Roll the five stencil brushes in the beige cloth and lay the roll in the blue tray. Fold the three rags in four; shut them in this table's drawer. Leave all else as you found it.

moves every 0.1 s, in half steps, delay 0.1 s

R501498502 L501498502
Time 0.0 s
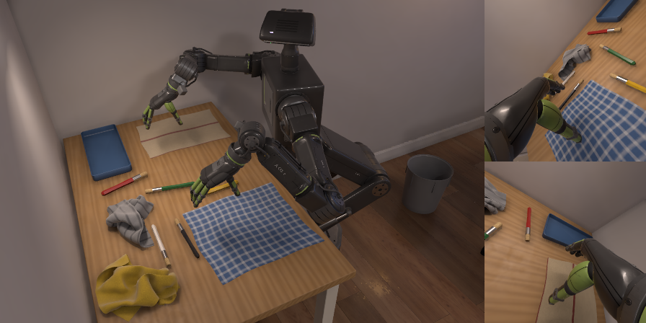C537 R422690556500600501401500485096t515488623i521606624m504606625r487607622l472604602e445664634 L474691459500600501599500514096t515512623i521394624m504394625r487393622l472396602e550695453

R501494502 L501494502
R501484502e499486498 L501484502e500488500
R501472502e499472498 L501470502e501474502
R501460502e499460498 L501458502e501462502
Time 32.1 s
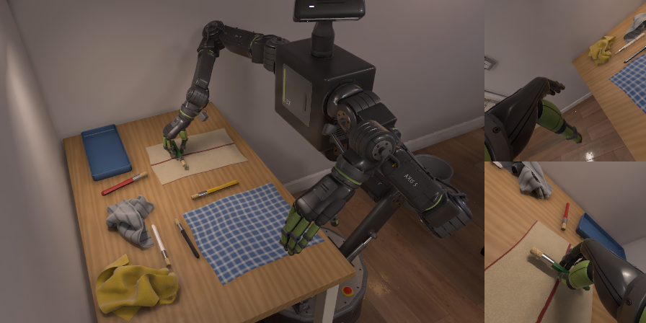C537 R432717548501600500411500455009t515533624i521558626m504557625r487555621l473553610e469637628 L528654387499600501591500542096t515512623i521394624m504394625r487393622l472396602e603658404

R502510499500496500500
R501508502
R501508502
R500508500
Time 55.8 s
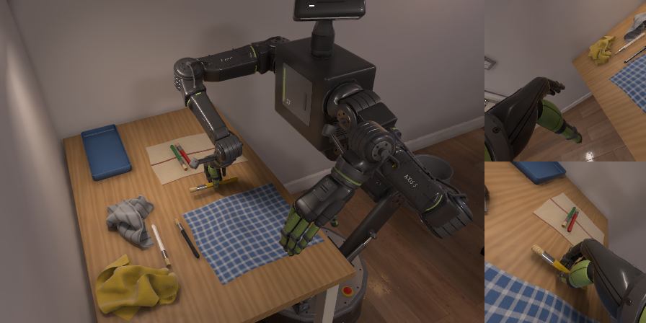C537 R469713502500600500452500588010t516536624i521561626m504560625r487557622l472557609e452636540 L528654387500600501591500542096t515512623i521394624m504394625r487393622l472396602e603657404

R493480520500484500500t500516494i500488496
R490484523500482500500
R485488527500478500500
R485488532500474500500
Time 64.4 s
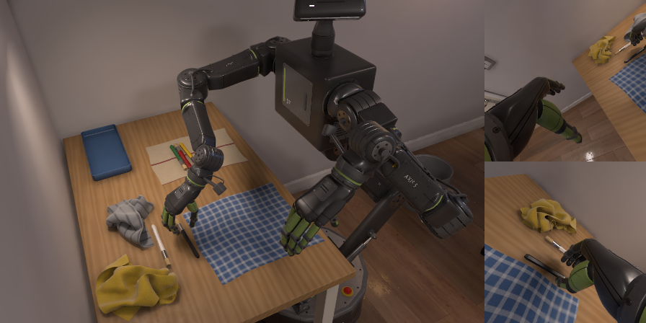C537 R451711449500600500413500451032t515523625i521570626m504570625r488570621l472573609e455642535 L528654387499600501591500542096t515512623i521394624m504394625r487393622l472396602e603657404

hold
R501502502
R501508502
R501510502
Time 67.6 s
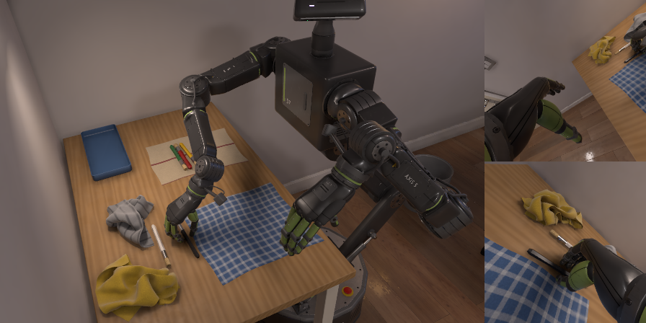C537 R450720449500600500413500451019t515527625i521561626m504562625r488563622l473565609e457647534 L528654387499600501591500542096t515512623i521394624m504394625r487393622l472396602e603657404

Rt499505500i500494500m500495500r500495500l500495500
Rt500506500i500494500m500495500r500495500l500495500
Rt500502499i500498499m500495500r500495500l500495500
Rt500505499i500495499m500499500r500492500l500492500
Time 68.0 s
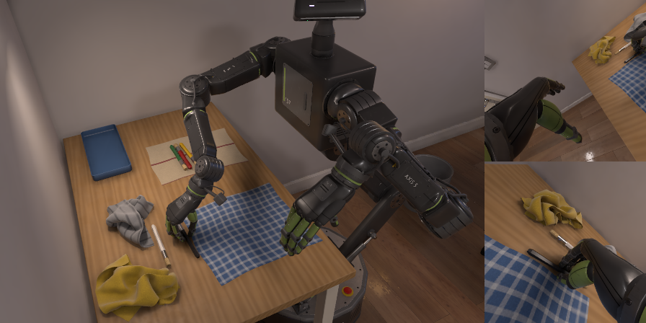C537 R450720449500600500413500451009t515532625i521556627m504557626r488557622l472558609e457647534 L528654387499600501591500542096t515512623i521394624m504394625r487393622l472396602e603657404

Rt501513496i499491497m500497498r500492500l500492500
Rt501520494i499488496m500496497r500498499
Rt502522493i499488496m501495498r501496498
Rr501495498
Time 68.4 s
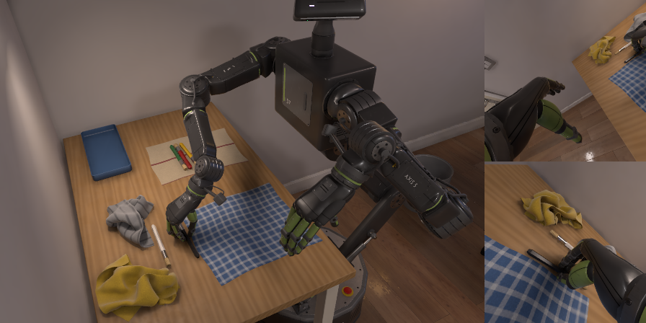C537 R450720449500600500413500450008t515532625i521554626m504555625r487553623l472551609e457647534 L528654387499600501591500542096t515512623i521394624m504394625r487393622l472396602e603657404

Rr500497499
Ri498488495m500496498
R501488504499502498500t501521493r500496498
R503456507
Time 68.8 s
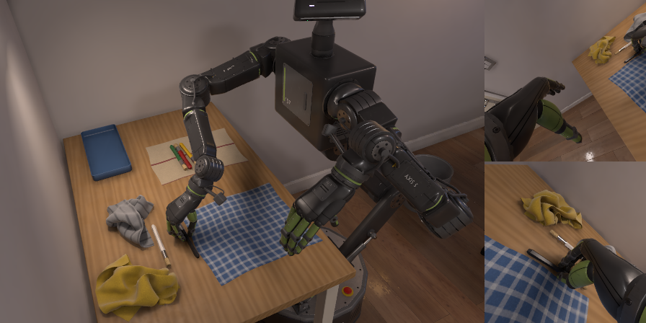C537 R450720449500600500413500450007t516532625i522554626m505554625r487553622l472550609e457647534 L528654387499600501591500542096t515512623i521394624m504394625r487393622l472396602e603657404

R501434514
R503448525t502511496m500499500l500503500
R502470538t502511496m500499500
R500482545
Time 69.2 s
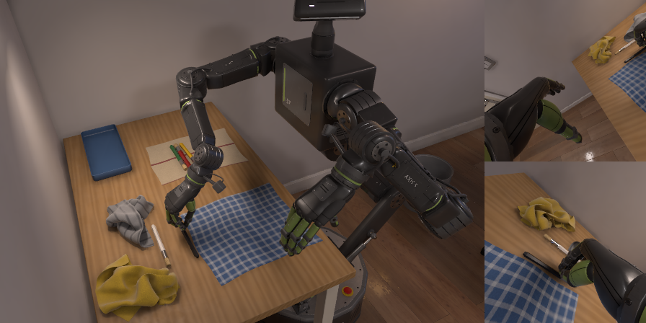C537 R451710452500600500413500451000t515542622i521550625m504551624r487549620l472551609e453640539 L528654387499600501591500542096t515512623i521394624m504394625r487393622l472396602e603657404

R499490530t502512496
Ri499491497m500499500
hold
Rm500498499
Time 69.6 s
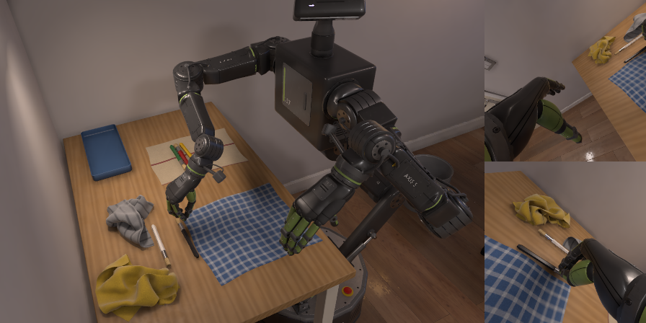C537 R450709457500600499413500451000t515543623i521551625m504551624r487549620l472553609e452639542 L528654387500600501591500542096t515512623i521394624m504394625r487393622l472396602e603657404

Rt501505498i500499499m500497498
Rt501487503i500515503m501489484r502492492l503497497
Rt499467504i498538502m502488466r504485472l508486485
Rt498455502i498544500m502494457r503489455l509482466
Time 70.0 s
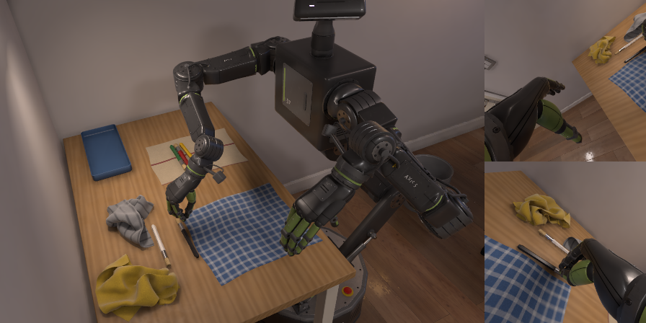C537 R451709457500600500413500451000t515542623i520554626m504548621r488547619l473552609e452639542 L528654387499600501591500542096t515512623i521394624m504394625r487393622l472396602e603658404

Rt500459498i495540495m501503466r501499459l504489459
Rt501473496m500505483l499501468
Rt502485497r499503491l499504485
Rl500501496
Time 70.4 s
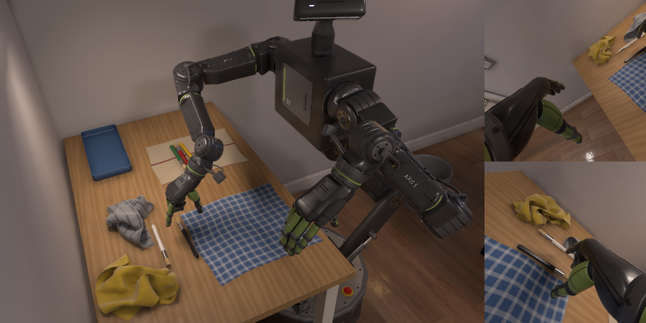C537 R451709457500600500413500451063t515494625i516603625m506543575r491538571l480536566e452639542 L528654387499600501591500542096t515512623i521394624m504394625r487393622l472396602e603657404

Rr500501496l500501497
Rt500511502i500488502l500501497
R501500502t500512501i500482498r500502498
R502500499t500514501i500484497
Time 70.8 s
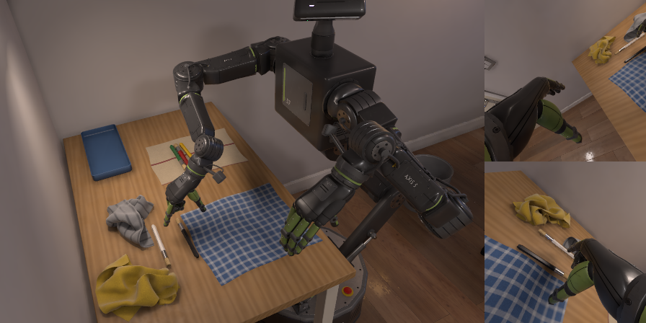C537 R451709457500600500413500451063t515493624i515599625m506544574r490540566l479539560e452640542 L528654387499600501591500542096t515512623i521394624m504394625r487393622l472396602e603657404

R501502497t500510496i500488488
R501504497t500510490i501488484
R501504497t500513483i501489487
R500504496498502501500i501490493
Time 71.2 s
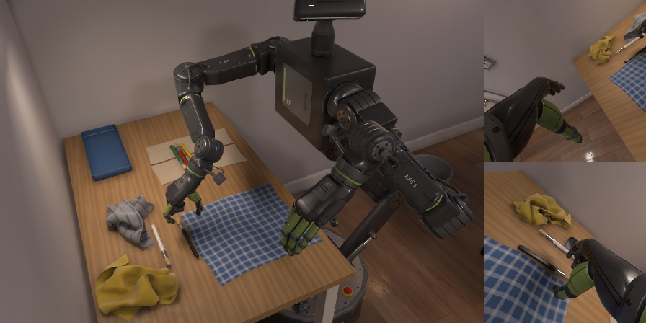C537 R451710456500600500413500451037t516508619i516578611m506544574r490540566l479539560e452640541 L528654387499600501591500542096t515512623i521394624m504394625r487393622l472396602e603657404

R500506496t500511491i501491499
R502506495t501511496i501495500
R502504495t501510498i500495500
R500506494500502500500t500501499i500499499
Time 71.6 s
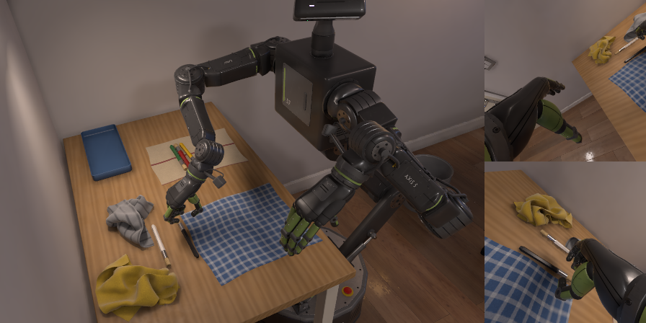C537 R451711455500600499412500452021t516520607i517569608m506544574r490540566l479539560e453641540 L528654387499600501591500542096t515512623i521394624m504394625r487393622l472396602e603657404

R500506494t500499499i501496498m500500498r500500498l500500499
R502506495t500499500i500498500m501500500r499500500l500499500
R500506496t501503501m500500501l500500501
R500506496t501504501m500500501r500500501l500500501
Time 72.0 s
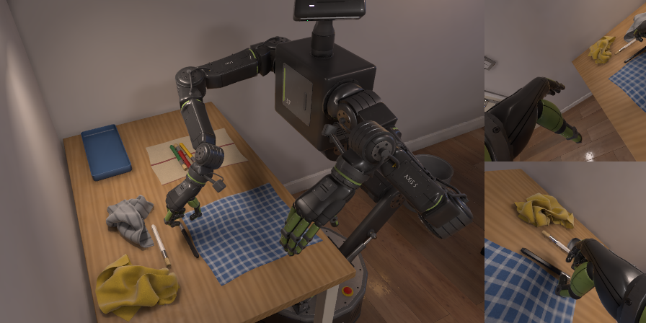C537 R451713453500600499412500453017t516523606i518566606m506544573r490540565l479539559e454642538 L528654387499600501591500542096t515512623i521394624m504394625r487393622l472396602e603657404

R500504496500502500500t500502500
R501504497t500503499i501496499m500500499r500500499l500500499
R501504497t500501500i500499500m499500500r500500501
R501502497t500503499i500497499m500500499r500500499
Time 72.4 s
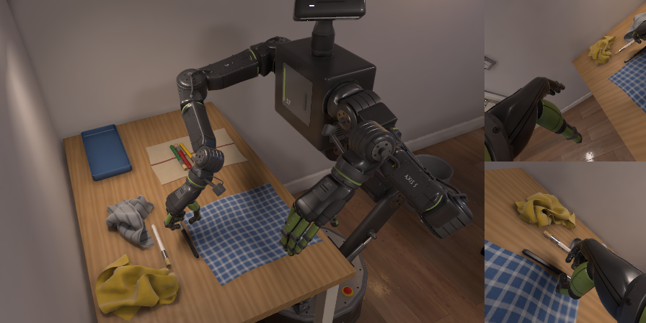C537 R451714452500600499411500454013t517527606i517566607m506544574r490540566l478539560e455644536 L528654387499600501591500542096t515512623i521394624m504394625r487393622l472396602e603657404

R499500498t500500501i499502501m500500501r500500501l501500500
R500500500
Rm500500501
hold
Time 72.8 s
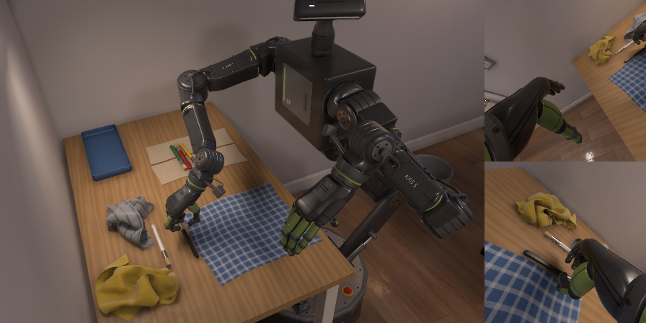C537 R450715451500600499411500453011t517528607i517565608m506543574r490540566l479539559e455644536 L528654387499600501591500542096t515512623i521394624m504394625r487393622l472396602e603657404

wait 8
R501504502
R499508503501500502500
R499510503
R500508500
